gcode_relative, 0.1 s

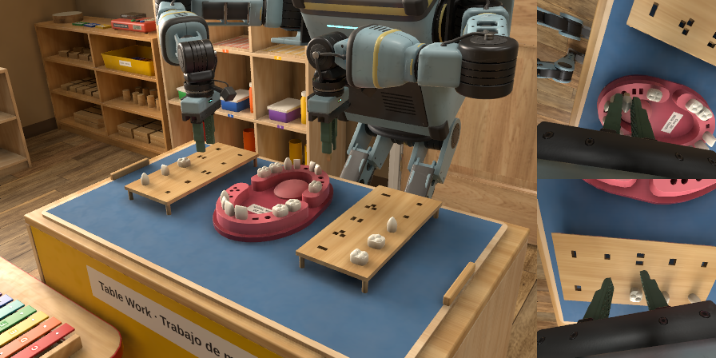R 494 -224 109, -1 0 -100, 95 31 -1, 41. L 400 64 130, 0 0 -100, 99 15 0, 14. Base. Camera 1343 658 586, -70 -57 -43, -62 79 -5

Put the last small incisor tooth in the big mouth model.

T1 G91 G1 X6.4 Y-17.2 Z-2.7 A0.2 B-0.4 C-5.4 S41.5
T2 G91 G1 X-5.8 Y-23.8 Z-2.5 A0.0 B0.0 C1.1 S7.8
